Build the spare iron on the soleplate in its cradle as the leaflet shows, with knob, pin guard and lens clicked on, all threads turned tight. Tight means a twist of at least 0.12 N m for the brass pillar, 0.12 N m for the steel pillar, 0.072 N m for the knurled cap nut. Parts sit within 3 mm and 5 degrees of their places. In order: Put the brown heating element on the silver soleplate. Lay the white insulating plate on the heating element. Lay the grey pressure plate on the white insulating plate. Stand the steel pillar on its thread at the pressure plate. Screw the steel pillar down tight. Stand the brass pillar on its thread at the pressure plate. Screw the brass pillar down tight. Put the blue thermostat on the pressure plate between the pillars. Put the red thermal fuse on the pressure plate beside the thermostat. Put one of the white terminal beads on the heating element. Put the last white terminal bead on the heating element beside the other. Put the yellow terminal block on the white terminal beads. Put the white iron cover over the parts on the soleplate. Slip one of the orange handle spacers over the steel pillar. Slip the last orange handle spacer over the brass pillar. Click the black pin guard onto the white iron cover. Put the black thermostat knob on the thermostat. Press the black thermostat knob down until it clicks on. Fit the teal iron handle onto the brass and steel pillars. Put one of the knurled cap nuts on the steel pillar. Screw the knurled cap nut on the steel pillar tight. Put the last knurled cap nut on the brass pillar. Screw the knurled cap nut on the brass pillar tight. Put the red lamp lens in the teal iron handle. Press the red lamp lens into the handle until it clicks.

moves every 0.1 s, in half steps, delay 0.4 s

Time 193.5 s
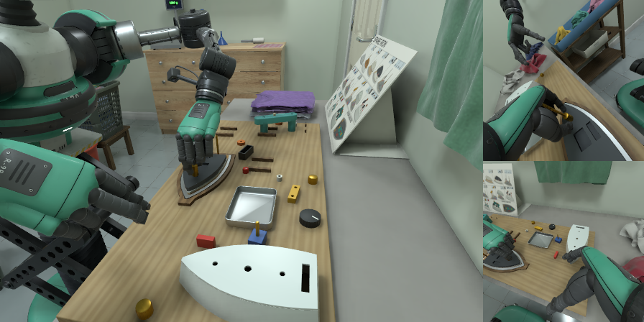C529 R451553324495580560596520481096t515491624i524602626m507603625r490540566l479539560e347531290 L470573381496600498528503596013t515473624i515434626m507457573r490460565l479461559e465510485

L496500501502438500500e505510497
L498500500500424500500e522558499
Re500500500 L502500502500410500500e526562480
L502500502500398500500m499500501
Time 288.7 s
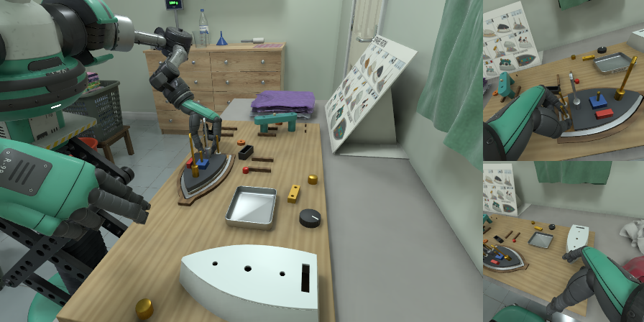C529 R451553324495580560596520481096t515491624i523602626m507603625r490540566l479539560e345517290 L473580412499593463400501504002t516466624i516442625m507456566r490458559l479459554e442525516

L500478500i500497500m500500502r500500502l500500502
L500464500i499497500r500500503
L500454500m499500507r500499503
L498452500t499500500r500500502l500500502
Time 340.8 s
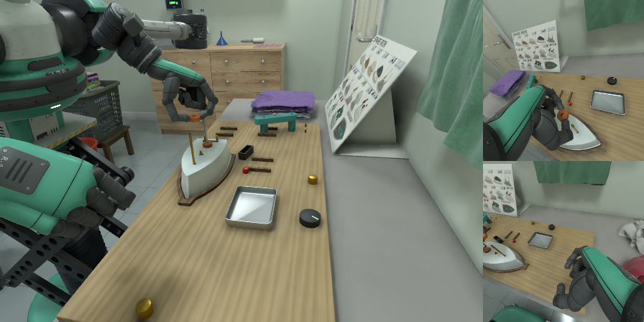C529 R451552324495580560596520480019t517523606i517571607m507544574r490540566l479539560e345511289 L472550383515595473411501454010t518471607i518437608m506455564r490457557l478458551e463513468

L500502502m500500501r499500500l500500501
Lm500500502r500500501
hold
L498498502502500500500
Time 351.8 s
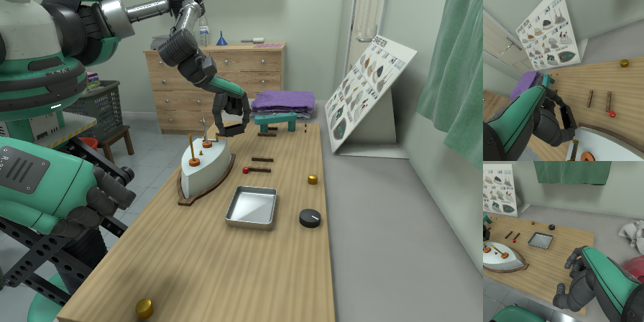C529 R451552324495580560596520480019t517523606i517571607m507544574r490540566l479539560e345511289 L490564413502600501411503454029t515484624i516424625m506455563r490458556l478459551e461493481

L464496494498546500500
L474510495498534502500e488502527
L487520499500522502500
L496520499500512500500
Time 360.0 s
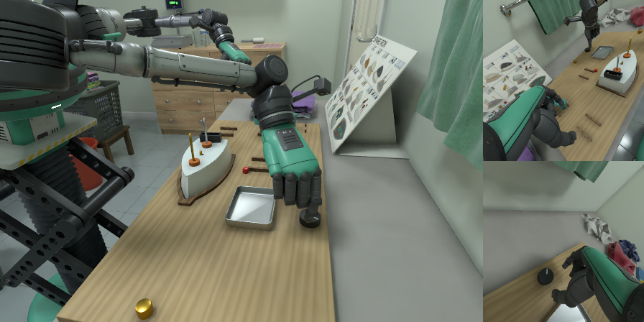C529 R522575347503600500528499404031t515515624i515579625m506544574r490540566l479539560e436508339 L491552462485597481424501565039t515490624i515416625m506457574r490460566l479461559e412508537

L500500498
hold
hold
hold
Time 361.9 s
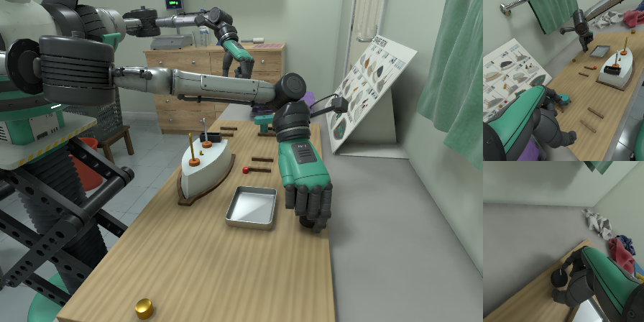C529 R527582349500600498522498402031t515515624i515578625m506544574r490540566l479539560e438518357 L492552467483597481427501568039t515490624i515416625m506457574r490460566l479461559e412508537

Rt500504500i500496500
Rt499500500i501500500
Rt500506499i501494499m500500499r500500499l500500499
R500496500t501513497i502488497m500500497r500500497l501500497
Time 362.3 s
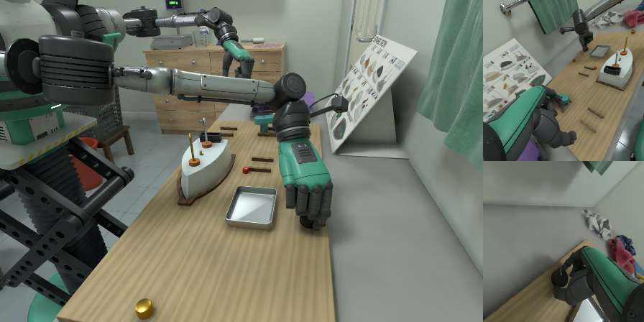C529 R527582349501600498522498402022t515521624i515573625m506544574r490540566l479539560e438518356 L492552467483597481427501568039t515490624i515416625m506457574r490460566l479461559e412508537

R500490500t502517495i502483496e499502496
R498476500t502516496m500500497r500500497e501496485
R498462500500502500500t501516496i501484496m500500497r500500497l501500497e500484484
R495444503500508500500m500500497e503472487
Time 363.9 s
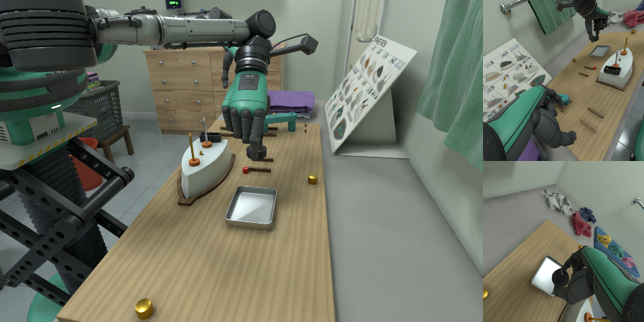C529 R502557369501600497477497403018t515525624i515570625m506544564r490541557l479541552e438504347 L492552467483597481427500568039t515490624i515416625m506457574r490460566l479461559e412508537

R424480562502534502500e493464514
R436512553500532502500e501506504
R452544542500528502500
R472562523501518504500
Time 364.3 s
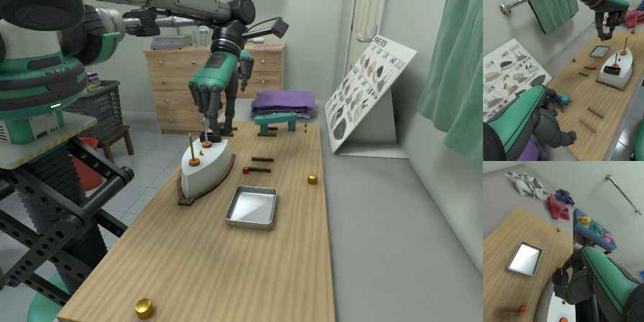C529 R486550382500600497452497412018t515525624i515570625m506545563r490543556l478542551e437489351 L492552467483597481427501568039t515490624i515416625m506457574r490460566l479461559e412507537

R490562508500508502500e510546498
R498552502e509550494
R500538500502502500500e505532497
R500520498
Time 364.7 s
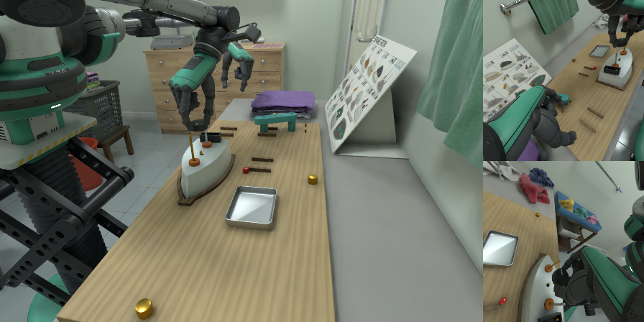C529 R473555392499600497434497425018t515525624i515570625m506545563r490543556l478542551e436488353 L492552467483597481426501568039t515490624i515416625m506457574r490460566l479461559e412508537

hold
hold
hold
R500504502
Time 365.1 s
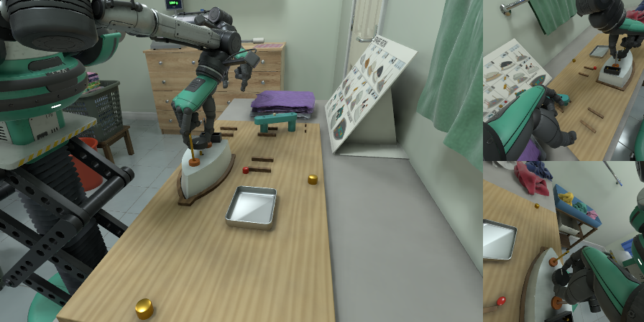C529 R473565392498600498432497426018t515525624i515570625m506545563r490543556l478542551e438497352 L492552467483597481426501568039t515490624i515416625m506457574r490460566l479461559e412508537

R501510504500498498500e502514502
R500508502e504516501
R500504500
R500504498
R500504500
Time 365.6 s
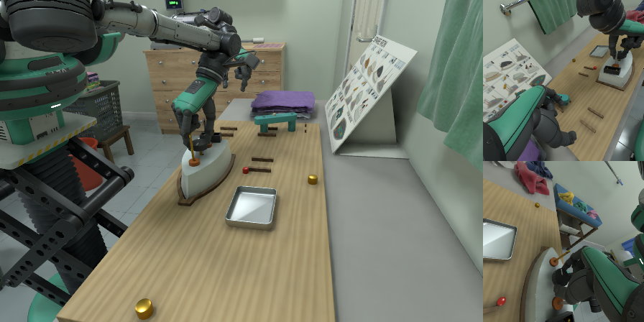C529 R473565392499600498433498426018t515525624i515570625m506545563r490543556l478542551e438497352 L492552467483597481426501568039t515490624i515416625m506457574r490460566l479461559e412508537

R500506500
R498506500
R498506500
R500506500
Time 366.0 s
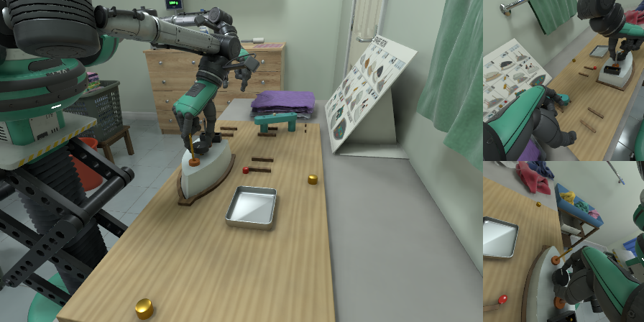C529 R473567393499600498433498426018t515525624i515570625m506545563r490543556l478542551e438499352 L492552467483597481426501568039t515490624i515416625m506457574r490460566l479461559e412508537

hold
hold
hold
R500502500
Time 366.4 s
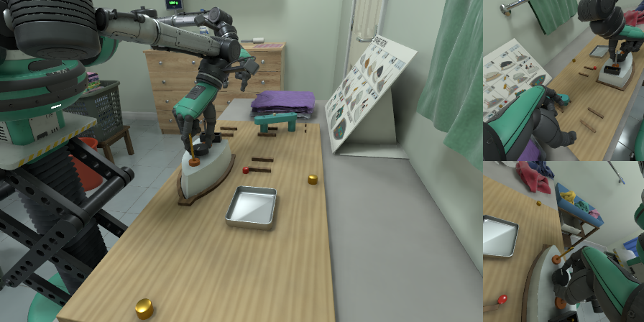C529 R473568393499600498433498426018t515525624i515570625m506545563r490543556l478542551e439500352 L492552467483597481426501568039t515490624i515416625m506457574r490460566l479461559e412508537

R500506500
R500504500500502500500
hold
hold
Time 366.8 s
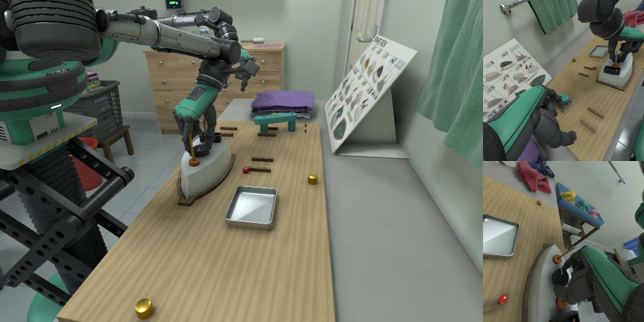C529 R473569393499600498433498426018t515525624i515570625m506545563r490543556l478542551e439500352 L492552467483597481426501568039t515490624i515416625m506457574r490460566l479461559e412508537

Rt501512498i502488498
R498500500t500504499i501496499
R498498500t500499500i500501500
R500496498t500499500
R500490500t500499500i500502500
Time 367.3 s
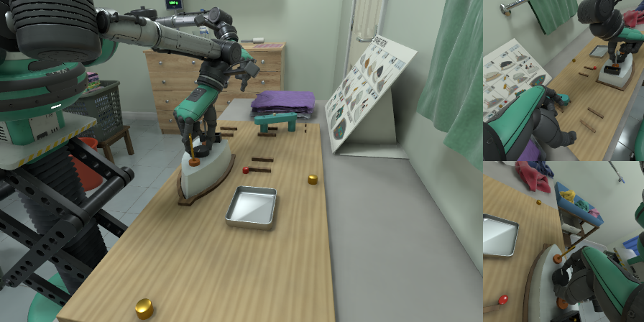C529 R473569393499600498433498426018t515525624i515570625m506545563r490543556l478542551e439501353 L492552467483597481426501568039t515490624i515416625m506457574r490460566l479461559e412508537

R500482500t500498500i500502500
R498478500t500496500i500504500
R498478498
R500486498t500496500i500502500m500499503r500498502l500499502
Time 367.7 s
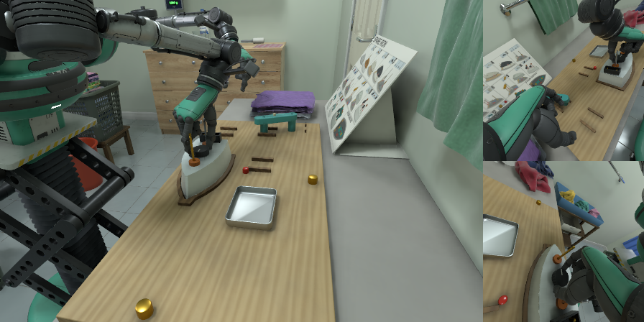C529 R473569393499600498433498426021t515523624i515572625m506545563r490543556l478542551e439500352 L492552467483597481427501568039t515490624i515416625m506457574r490460566l479461559e412508537

R502494500m500499507r500499504l500499503
Rt500498500m500498508r500497505l501498506
Ri500501500m500499507r500499506l500499504
Rt500499500m500500505
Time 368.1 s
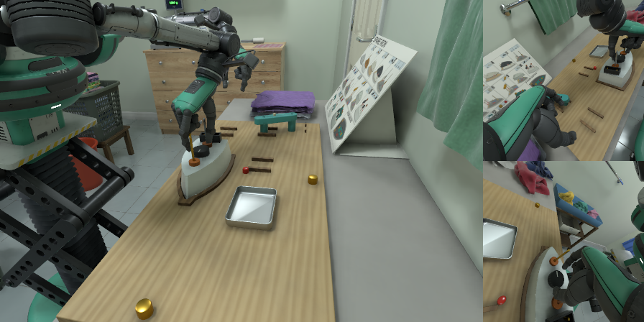C529 R473565393499600498433498426026t515520624i515576625m506545563r490543556l478542551e438498352 L492552467483597481427501568039t515490624i515416625m506457574r490460566l479461559e412508537

Rt500503500i500498500r500500505l500499504
R501500506t500509500i500492500
R503500512502498500500t500512500i500489500e501510506
R505500515t500511500i500490500e502516508
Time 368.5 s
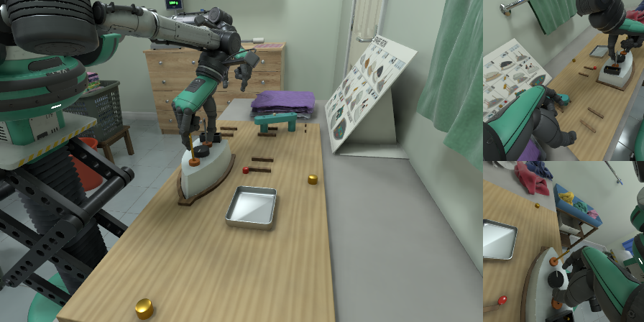C529 R473564393499600498432498426028t515517624i515576625m506543572r490540562l478540556e438498352 L492552467483597481426501568039t515490624i515416625m506457574r490460566l479461559e412508537

R507502513502500498500t500503500i501497500e502514508
R504504507t502518494i503482494m500500498r500500498l501501498
Rt500502500i500497500m500500501r499500500l501500500
R500504498i499500501r500500501
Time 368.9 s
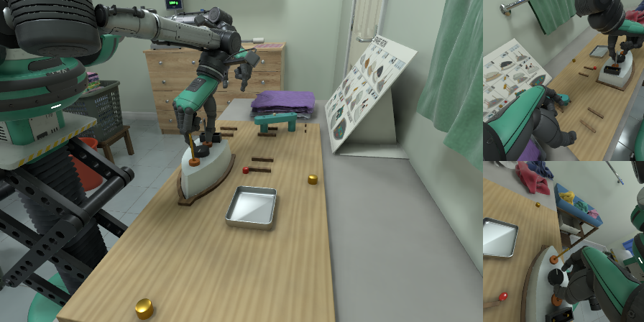C529 R473564394500600499433499426015t515526624i515569625m507543574r490540566l478539559e439499353 L492552467483597481426501568039t515490624i515416625m506457574r490460566l479461559e412508537

R500506498t499497501i499504502m500500501r500500501l500500501
R500508500t502519493i503482493m500500498r500501498l500501498
R500508500t500503499i500497499m499500500r500500499l500501500
R500510500t501511497i502489497m500500498r500500498l500500498e502516500
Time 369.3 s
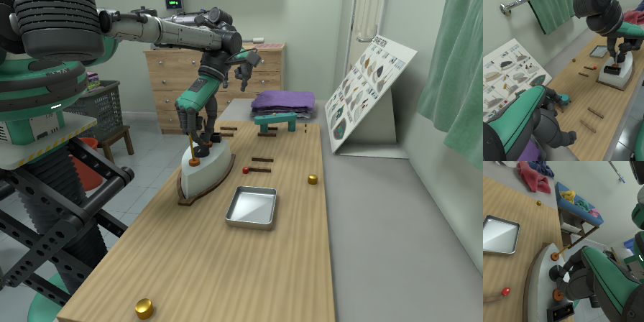C529 R474565396501600499433500426000t516536622i516558623m507543573r490540565l479539559e439501354 L492552467483597481426501568039t515490624i515416625m506457574r490460566l479461559e412508537

R500510500t499489504i498511504m500500501r500500501l500500501
R500514500t499491503i498512505r500500501
R500516500i497516505
Ri497518505
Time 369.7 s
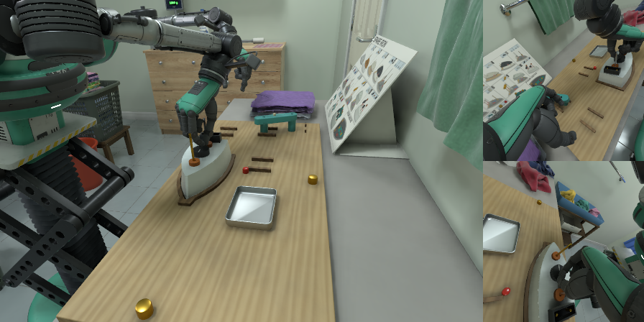C529 R474566396501600499433500426000t516540621i517553622m506543573r490540565l479540558e439502354 L492552467483597481426501568039t515490624i515416625m506457574r490460566l479461559e412508537

Ri496520505l500499501
Ri496522505
Ri496524505
Ri496525505
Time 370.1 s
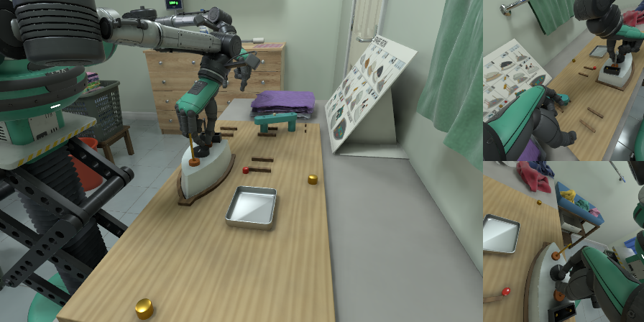C529 R474566396501600499433500426001t515532624i517552622m506543574r490540566l478540559e439503354 L492552467483597481426501568039t515490624i515416625m506457574r490460566l479461559e412508537

R500518498i496527505
Ri496528505
R497520497i495529504
R497524497i495530503
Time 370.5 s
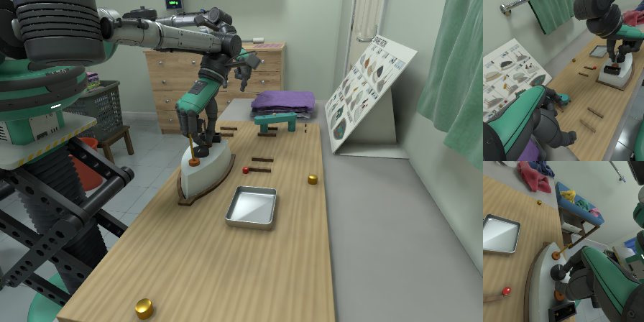C529 R474566396501600499433500426002t515531624i517554623m506543574r490540566l478539560e439503354 L492552467483597481426501568039t515490624i515416625m506457574r490460566l479461559e412508537

R497526497i495531503
R497528497i495532503
Ri495533503
Ri495535503
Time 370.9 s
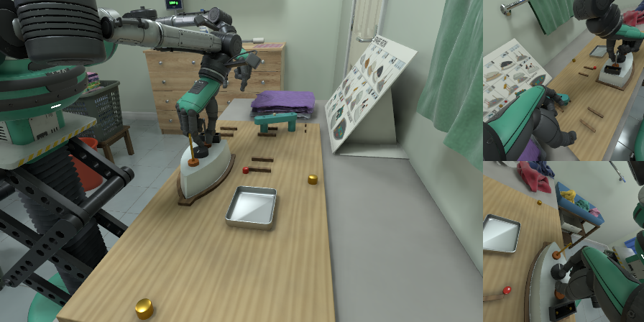C529 R474566396501600498433500426004t515531625i516556624m506543574r490540566l478539560e439503354 L492552467483597481426501568039t515490624i515416625m506457574r490460566l479461559e412508537

Ri495536502
Ri495537502
Ri495538501
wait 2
Ri495537502
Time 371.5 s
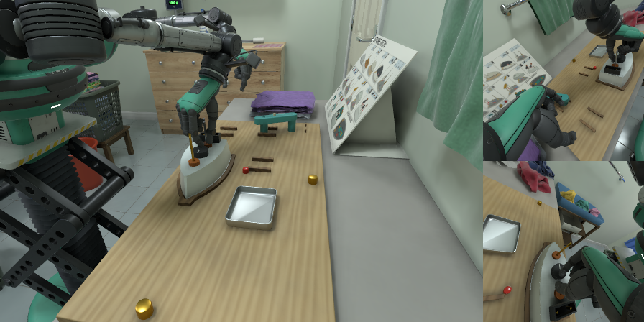C529 R475566397501600498433500426004t515531625i516558624m506543574r490540566l478539560e439503355 L492552468483597481426501568039t515490624i515416625m506457574r490460566l479461559e412508537

hold
hold
hold
hold
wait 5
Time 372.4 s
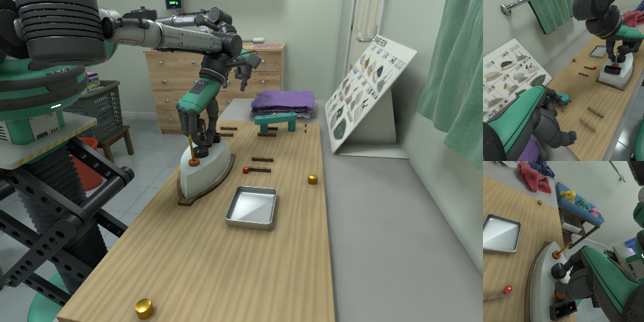C529 R475566397501600498433500426005t515531625i516559623m507543574r490540566l478539560e439503355 L492552468483597481426501568039t515490624i515416625m506457574r490460566l479461559e412508537

hold
hold
hold
hold
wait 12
